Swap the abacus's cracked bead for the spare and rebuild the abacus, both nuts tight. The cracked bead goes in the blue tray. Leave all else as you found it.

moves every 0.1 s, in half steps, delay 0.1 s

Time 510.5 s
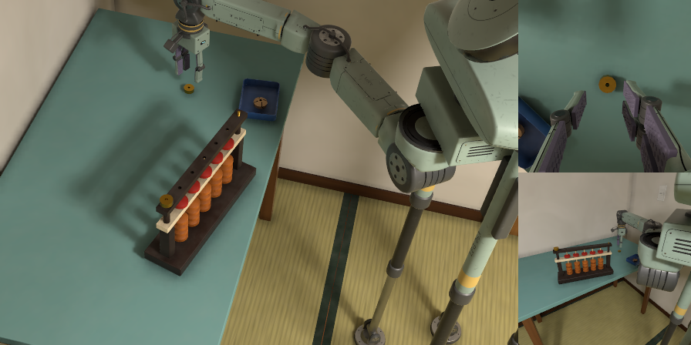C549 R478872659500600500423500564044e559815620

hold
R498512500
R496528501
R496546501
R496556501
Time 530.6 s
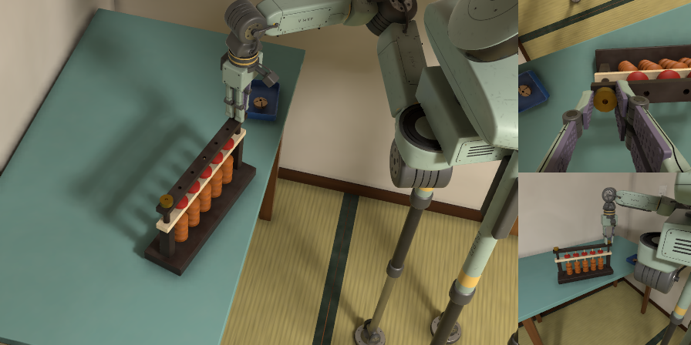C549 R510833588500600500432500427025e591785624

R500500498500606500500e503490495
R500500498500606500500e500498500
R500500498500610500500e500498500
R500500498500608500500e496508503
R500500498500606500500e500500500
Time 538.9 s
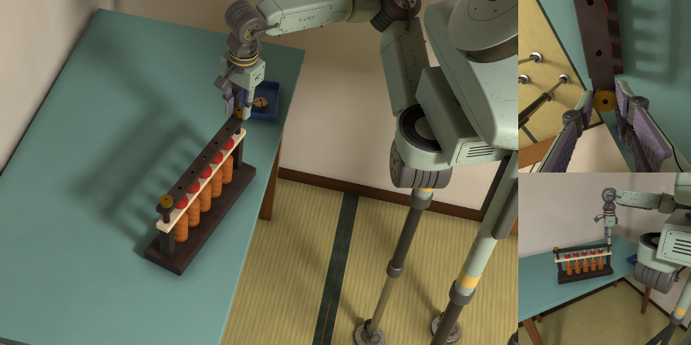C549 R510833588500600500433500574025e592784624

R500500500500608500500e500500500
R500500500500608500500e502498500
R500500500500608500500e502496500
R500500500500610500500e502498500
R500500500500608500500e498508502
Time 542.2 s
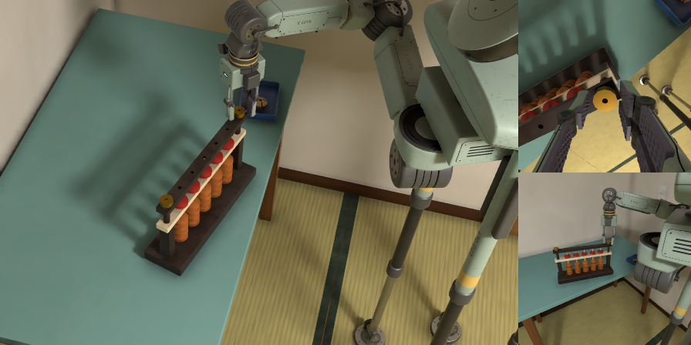C549 R510833588500600500571500571035e589792626

R500500500500392500500
R500498500500392500500e498502500
R500500500500394500500e502498500
R500500500500394500500e504494499
R500500500500392500500e500500500
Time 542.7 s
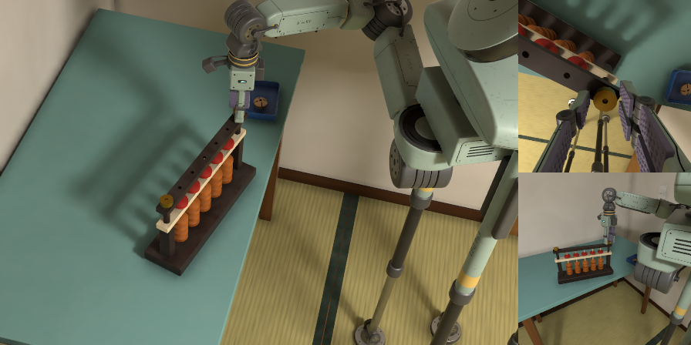C549 R510833588500600500478500598035e589792626

R500500500500392500500e502496500
R500500500500394500500e502498500
R500500500500394500500e498506502
R500500500500390500500e498502500
R500500500500394500500e500500500
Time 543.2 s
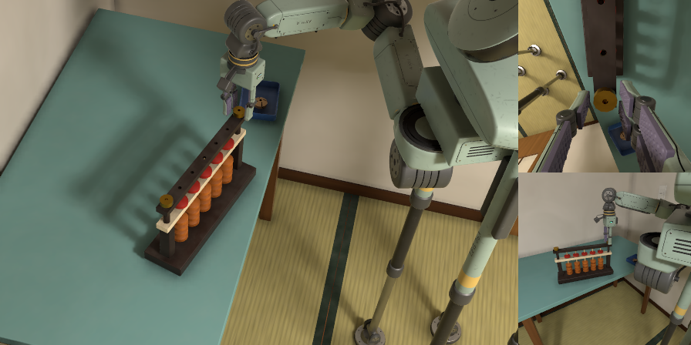C549 R510833588500600500406500533035e589792626

R500500500500392500500e504494499
R500500500500392500500e500498500
R500500500500392500500e502496500
R500500500500392500500e496508501
R500500500500394500500e502498500
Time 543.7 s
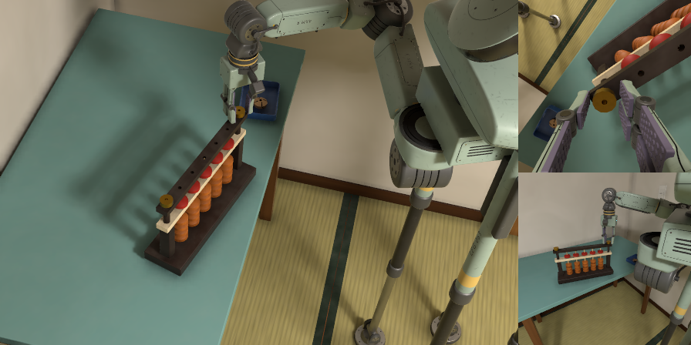C549 R510833588500600500421500438035e589792626

R500500500500392500500e498502500
R500500500500400500500e504490497
R500500500500438500500e503486495
R500500500500478500500
R500500500
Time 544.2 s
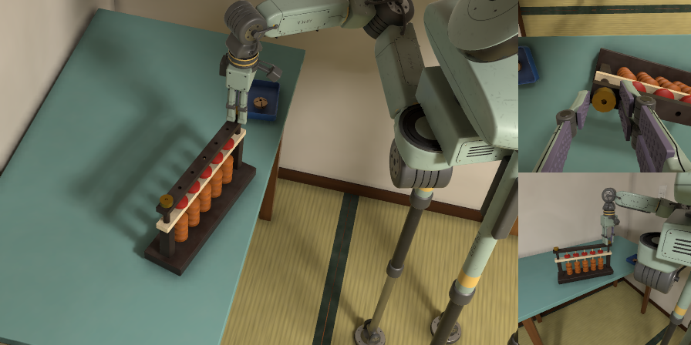C549 R510833588500600500478500402035e589791626

hold
R500500500500500500480
hold
hold
hold
hold
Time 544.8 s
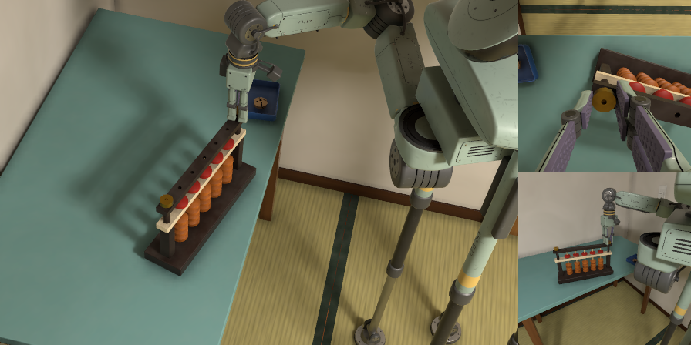C549 R510833588500600500478500402026e590791626

hold
hold
hold
R500500500500508500500
R500500500500546500500
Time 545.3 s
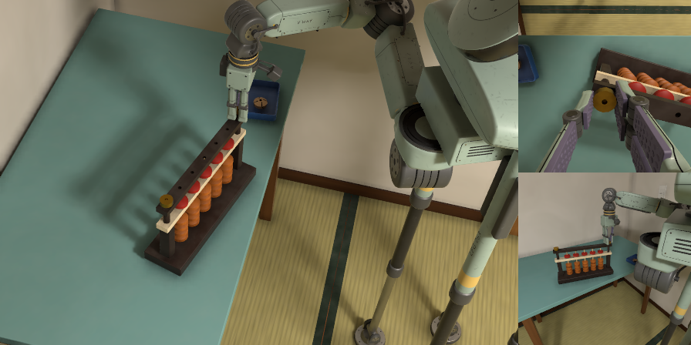C549 R510833588500600500478500402025e590790626

R500500498500588500500e512462487
R500500498500606500500
R500500500500610500500e507480493
R500500500500610500500e502496500
R500500500500612500500e498504502
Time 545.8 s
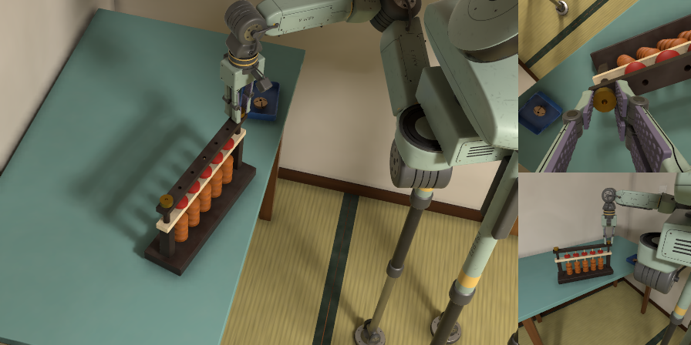C549 R510833588500600500413500451025e592784624

R500500500500610500500e500498500
R500500500500610500500e500502500
R500500500500610500500e502496498
R500500500500610500500e500500500
R502500500500610500500e498506502
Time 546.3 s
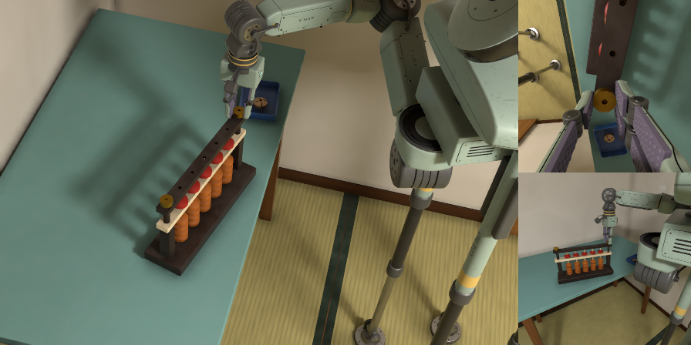C549 R510833588500600500413500549025e592784624

R502500500500610500500e500502500
R502500500500610500500e500500500
R502500500500610500500e502498500
R502500500500608500500e498506502
R502500498500608500500e502498500
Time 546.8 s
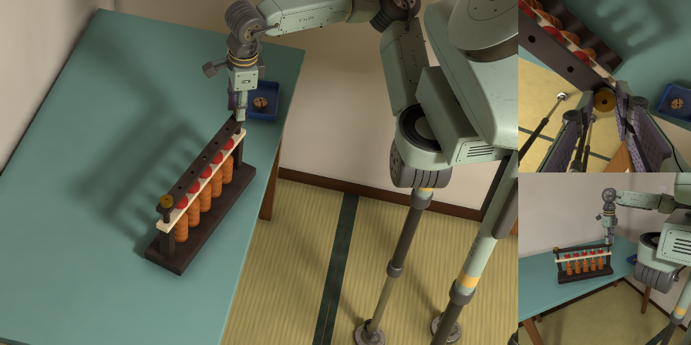C549 R510833588500600500499500600025e592785624

R502500498500608500500e500500500
R502500498500610500500e504492497
R502500498500610500500e500500500
R502500498500608500500e500500500
R500500498500594500500e495510503
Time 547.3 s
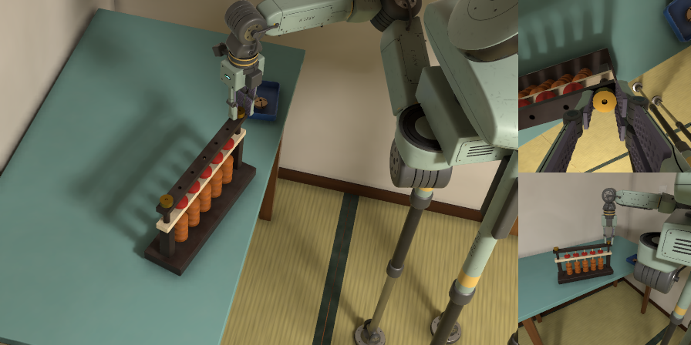C549 R510833588500600500585500553025e592784624

R502500498500580500500
R500500498500568500500e505486495
R500500498500560500500e500498500
R500500498500548500500e495514505
R500500498498538500500
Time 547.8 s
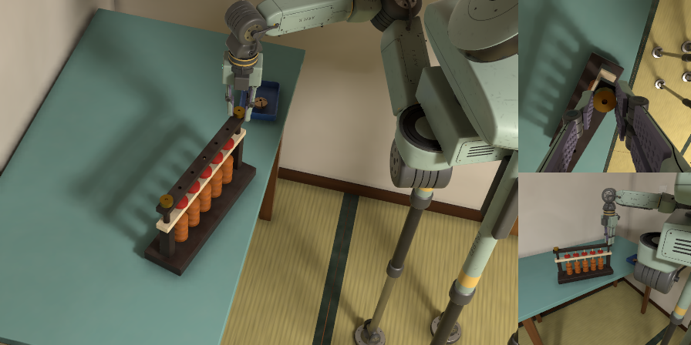C549 R510833588500600500599500489025e592785624

R500500498498532500500
R500500498500524500500
hold
R500500498500506500500
hold
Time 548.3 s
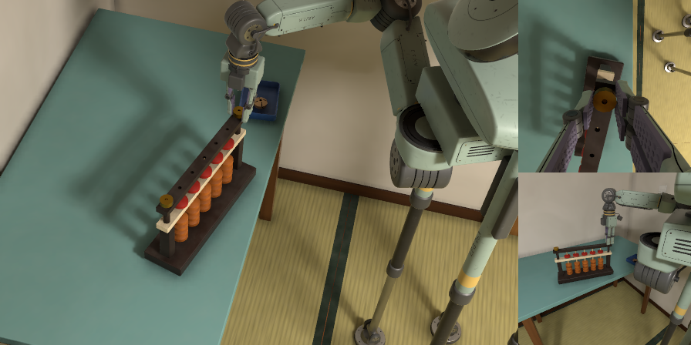C549 R510833588500600500595500470025e592783623

hold
R500500498500502500540
R500500498500502500540
R500500500500502500540
R500500500500500500540
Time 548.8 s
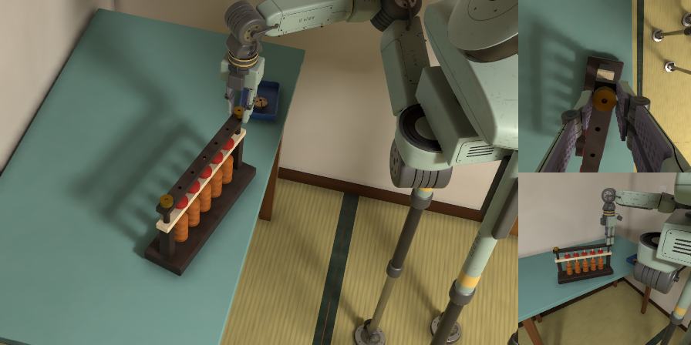C549 R510833588500600500595500469034e592783623

R500500500500500500540
R500500500500500500534
hold
hold
hold
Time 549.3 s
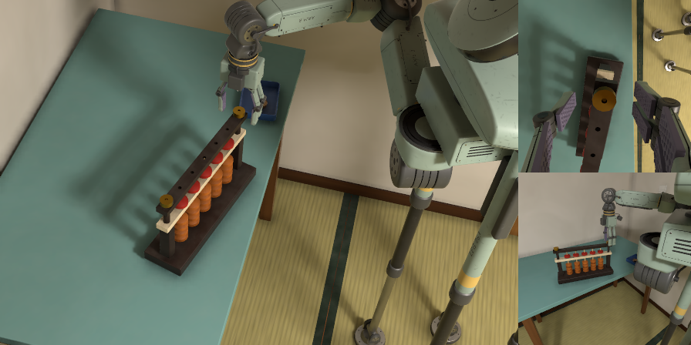C549 R510833588500600500595500469077e592783623

hold
R500498500
R500486500
R500472500500498500500e498500500
R504452497500492500500e494504501
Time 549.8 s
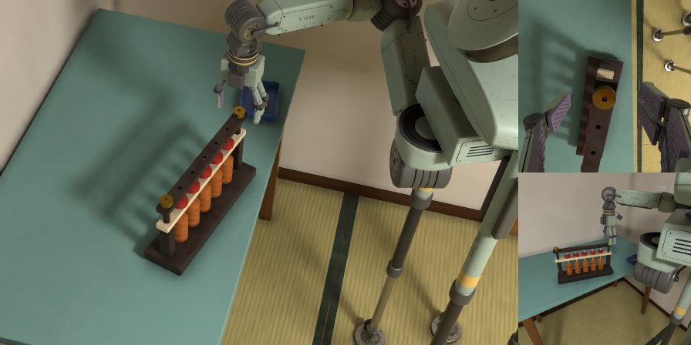C549 R510830588500600500595500469080e592783623

R508442490500484500500e495496497
R525448471500476500500e503490495
R541460451500470500500e500504502
R554468436500466500500e503508505
R561476429500464498500
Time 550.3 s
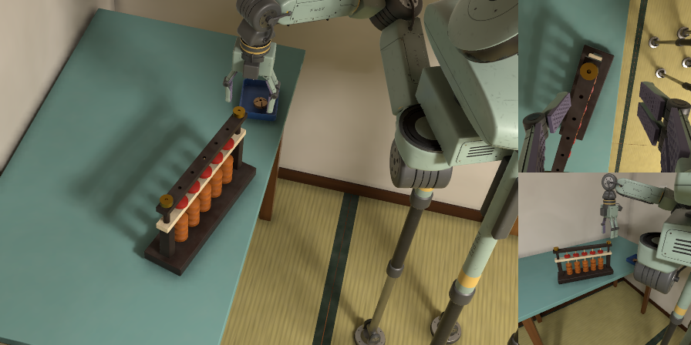C549 R518817578499600500600501492080e592783623

R567478425500462498500
R565478426500464498500
R562478431500466498500
R553482438498470498500
R540486453498478498500
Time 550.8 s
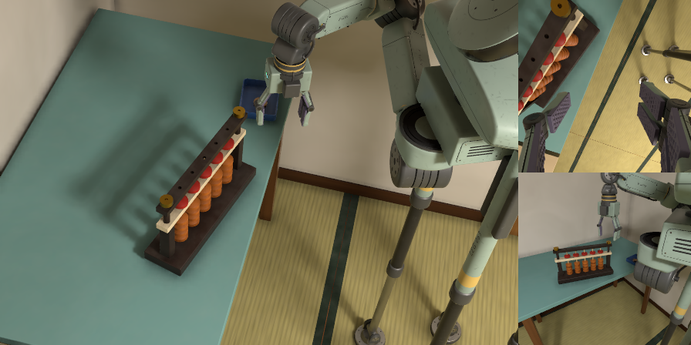C549 R534811559499600501597501524080e592780622

R525492473500486498500
R512496487
R503500495498498498500
hold
hold
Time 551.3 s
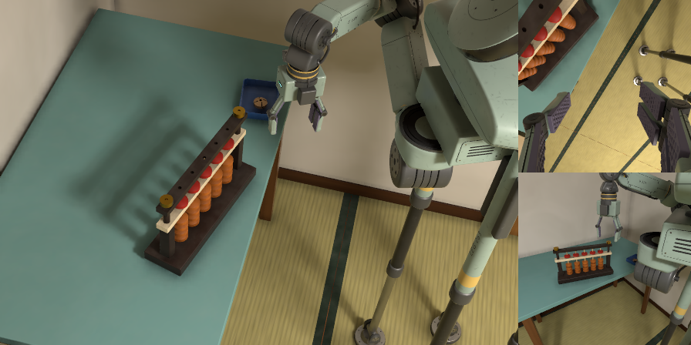C549 R538810556499600500595501530080e592780622

hold
hold
hold
hold
hold
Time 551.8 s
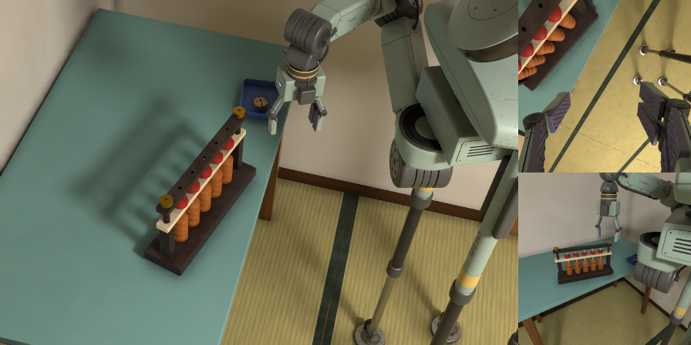C549 R538810556500600500595500530080e592780622

hold
hold
hold
hold
hold
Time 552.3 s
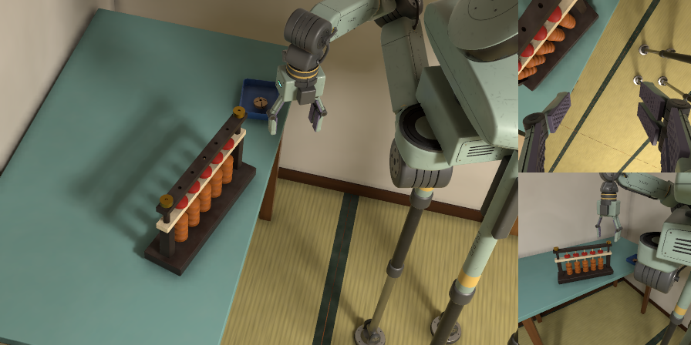C549 R538810556500600500595500530080e592780622

done
